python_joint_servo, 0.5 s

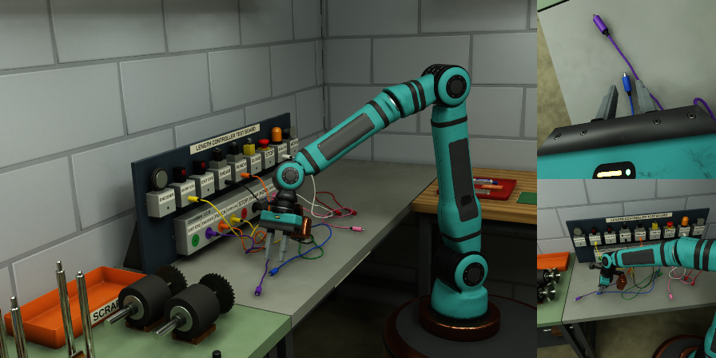R joints -60 3 115 23 45 126, 337 593 49, -7 41 -91, 99 17 0, 32. Camera -695 1761 668, 64 -72 -25, -75 -65 -5
arm.servo_j([-1.042, 0.044, 2.015, 0.396, 0.779, 2.198])
arm.gripper.move(0.032)

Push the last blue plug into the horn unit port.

arm.servo_j([-1.043, 0.055, 2.024, 0.412, 0.766, 2.176])
